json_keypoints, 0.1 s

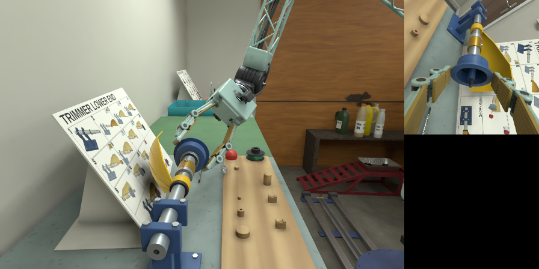R 907 289 122, 47 75 -47, 71 0 71, 90. Base. Camera 831 907 347, 9 -96 -28, -100 -9 -1
{"arm": {"points": [851.0, 198.6, 178.5, 868.0, 288.7, 83.6, 945.7, 288.9, 161.3]}, "base": [0.0, 0.0, 0.000]}

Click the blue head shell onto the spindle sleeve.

{"arm": {"points": [853.5, 210.8, 177.0, 873.1, 302.5, 87.0, 943.4, 302.6, 157.7]}, "base": [0.0, 0.1, 0.000]}
